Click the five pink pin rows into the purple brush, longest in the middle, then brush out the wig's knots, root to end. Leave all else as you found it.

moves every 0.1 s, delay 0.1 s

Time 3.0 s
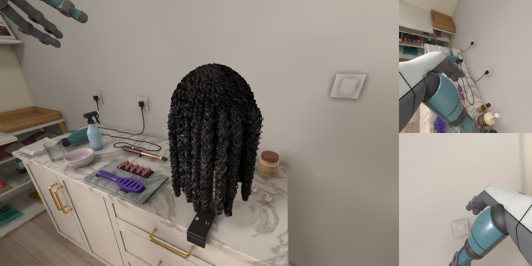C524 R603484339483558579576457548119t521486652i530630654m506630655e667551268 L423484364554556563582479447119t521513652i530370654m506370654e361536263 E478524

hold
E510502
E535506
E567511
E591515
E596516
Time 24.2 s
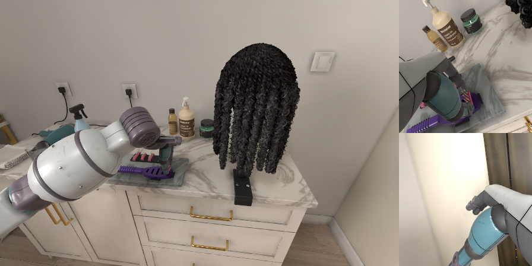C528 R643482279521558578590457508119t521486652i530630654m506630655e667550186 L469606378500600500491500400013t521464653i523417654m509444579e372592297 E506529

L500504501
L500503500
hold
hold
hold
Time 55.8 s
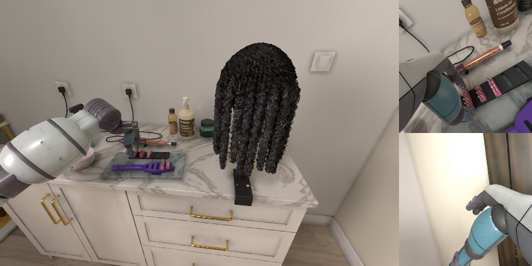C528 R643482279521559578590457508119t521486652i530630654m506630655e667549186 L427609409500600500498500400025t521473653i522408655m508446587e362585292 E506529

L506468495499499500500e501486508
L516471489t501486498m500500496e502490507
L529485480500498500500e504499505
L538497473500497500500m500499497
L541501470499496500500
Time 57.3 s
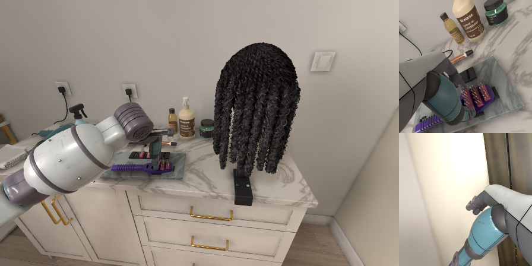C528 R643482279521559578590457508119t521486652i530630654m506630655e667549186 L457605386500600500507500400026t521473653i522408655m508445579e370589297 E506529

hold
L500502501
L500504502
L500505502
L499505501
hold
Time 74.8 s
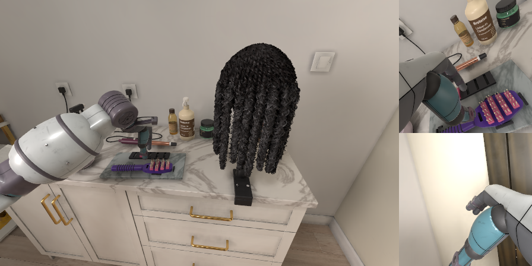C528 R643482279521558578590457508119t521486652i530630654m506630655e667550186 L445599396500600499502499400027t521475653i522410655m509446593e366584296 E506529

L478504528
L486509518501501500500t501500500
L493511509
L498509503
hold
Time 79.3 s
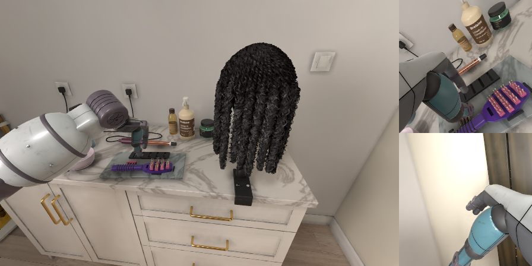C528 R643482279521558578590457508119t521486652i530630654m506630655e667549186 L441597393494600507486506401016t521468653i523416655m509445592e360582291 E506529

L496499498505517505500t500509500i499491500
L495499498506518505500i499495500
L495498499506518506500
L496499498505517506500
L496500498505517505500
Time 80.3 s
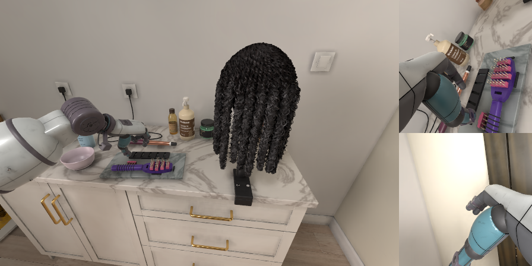C528 R643482279521558578590457508119t521486652i530630654m506630655e667549186 L437595392487593534428515432032t521478653i521406655m509445592e348576279 E506529

L494503499505518506500
L493506499505517505500
L492509498505517505500
L492511498505518506500
L492511498505518506500
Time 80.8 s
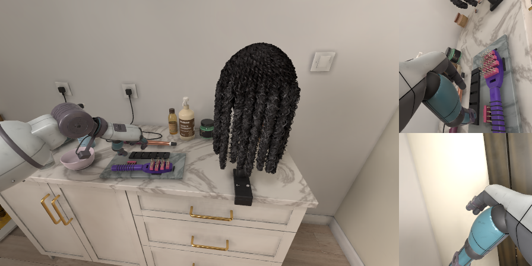C528 R643482279521558578590457508119t521486652i530630654m506630655e667549186 L433598392491588546409512459032t521478653i521406655m509445592e344574274 E506529

L492510499505518505500
L492510499505517505500
L492511498505517506500
L492510499505516506500
L493508499505514505500
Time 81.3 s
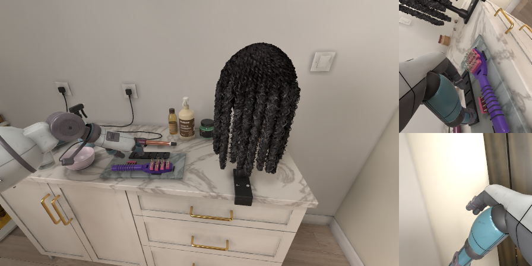C528 R643482279521558578590457508119t521486652i530630654m506630655e667549186 L430603392498582557401504491032t521478653i521406655m509445592e342574271 E506529

L495507499503511503500
L497505499502507502500
L499502500501504501500
L500500500500501501500
hold
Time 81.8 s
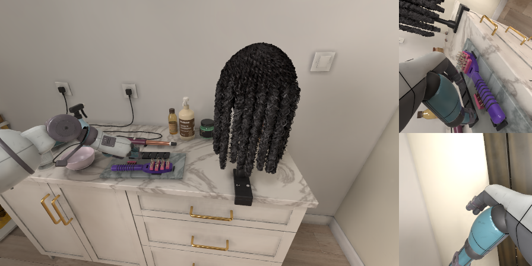C528 R643482279521558578590457508119t521486652i530630654m506630655e667549186 L428605391504580560400500506032t521478653i521406655m509445592e342575270 E506529

hold
L500501500t500499500i500501500
L499503501
L499505502
L499505502499500500500
L499505502
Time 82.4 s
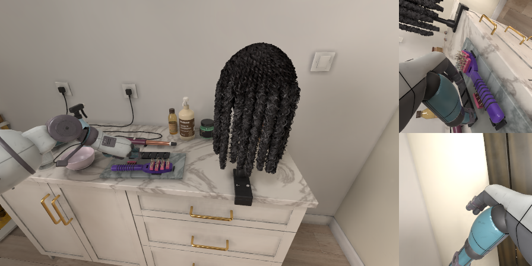C528 R643482279521558578590457508119t521486652i530630654m506630655e667549186 L428606392503580560400500505031t521477653i521406655m509446592e342575270 E506529

L498505501
L499506501
L499505501500501500500e500498501
L499505502499501500500
L499505502
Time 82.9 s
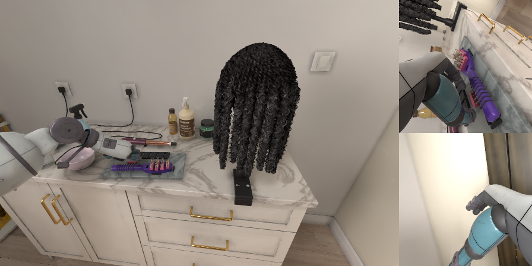C528 R643482279521558578590457508119t521486652i530630654m506630655e667549186 L427609392504580559400500506031t521477653i521407655m509446592e342576270 E506529

L499505501
L499505501
L499504501
L500505500
L501505500
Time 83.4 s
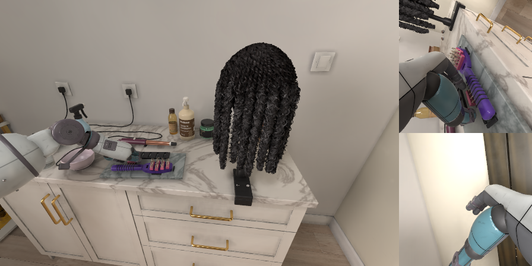C528 R643482279521558578590457508119t521486652i530630654m506630655e667550186 L427612393504581559400500506031t521477653i521407655m509446592e343577271 E506529

L501504500
L500504500
L500505500
L500500500
Li500501500
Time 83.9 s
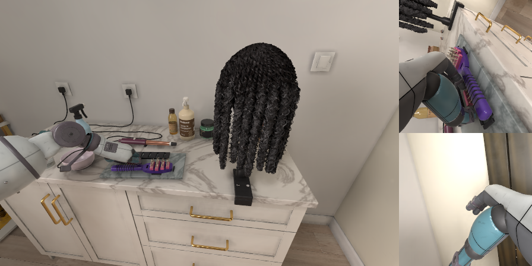C528 R643482279521558578590457508119t521486652i530630654m506630655e667550186 L427613393504581559400500506031t521477653i521406655m509446592e343577270 E506529

hold
hold
hold
hold
L500500500497500501500
L500499501495500501500
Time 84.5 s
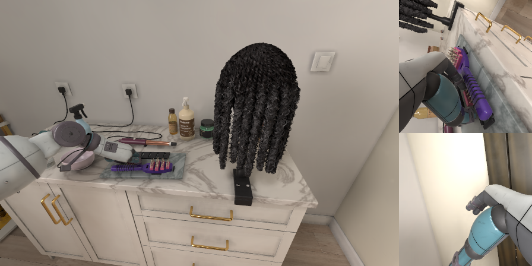C528 R643482279521558578590457508119t521486652i530630654m506630655e667549186 L427613393504581559400500506030t521477653i521407655m509446592e343577270 E506529

L501499501493500501500i500501499
L501500501493500500500
L500501501494500500500
L500503501496500500500i500499501
hold
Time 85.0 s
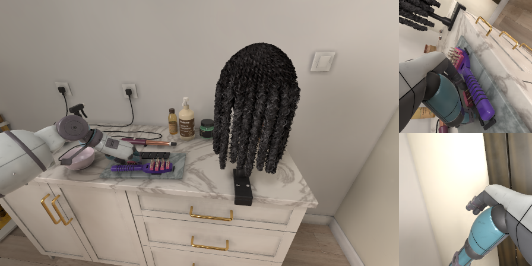C528 R643482279521558578590457508119t521486652i530630654m506630655e667549186 L427613393503587550400500506030t521477653i522408654m509445592e346577275 E506529

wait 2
Li500498500
hold
L500502499
L499500498t501498500i500501500
Lt501495500i501504500
hold
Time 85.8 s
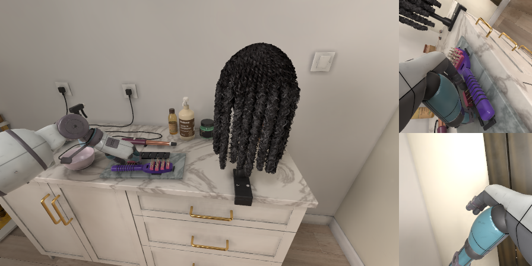C528 R643482279521558578590457508119t521486652i530630654m506630655e667550186 L427613393503587548400500506030t521477653i522407655m509445592e346577275 E506529

Lt500495500i500505500
Lt500496500i500505500
Lt500496500
Lt500496500i501505500
Lt500496500i501505500
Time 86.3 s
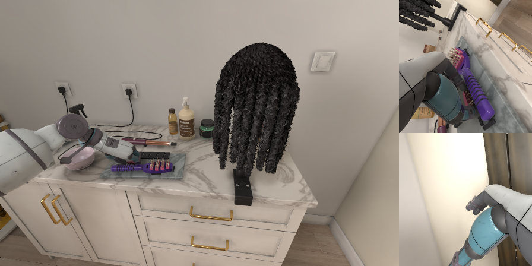C528 R643482279521558578590457508119t521486652i530630654m506630655e667549186 L427613393503587548400500506021t522470653i522413655m509446592e346577275 E506529

Lt500498499i500503499
L500501500t500494498i501508498m500500498
Lt501488497i502513497m500501496
Lt501487497i502514497
Lm500500496
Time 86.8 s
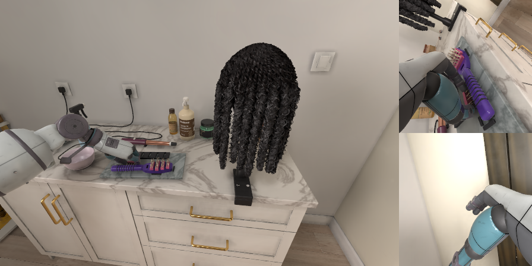C528 R643482279521558578590457508119t521486652i530630654m506630655e667549186 L427613393503587548400500506017t522468653i523415654m509446590e346577275 E506529

Lt501487497m500500496
L500500500m500500496
L500496501m500500496
L500490501
L500483501t501492498i501509498m500500496
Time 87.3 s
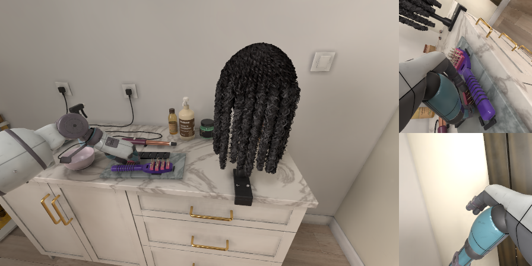C528 R643482279521558578590457508119t521486652i530630654m506630655e667549186 L427612393503587548400500506017t521468653i523415654m509446583e346577275 E506529

L500479500t501495499i501505499
L500478499m500499497
L500480499
L500488499
hold
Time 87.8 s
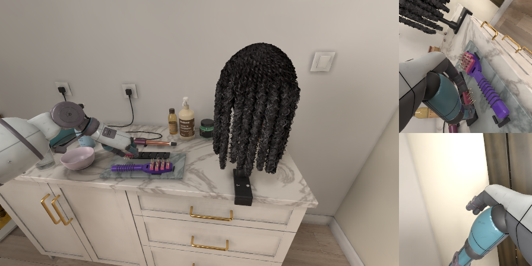C528 R643482279521558578590457508119t521486652i530630654m506630655e667549186 L427602393503587549400500506018t522468653i523414655m509445579e346575277 E506529

hold
hold
L500500500498498498500
L501499500496495496500
L502499500493492493500
L503499500491490491500e499499499
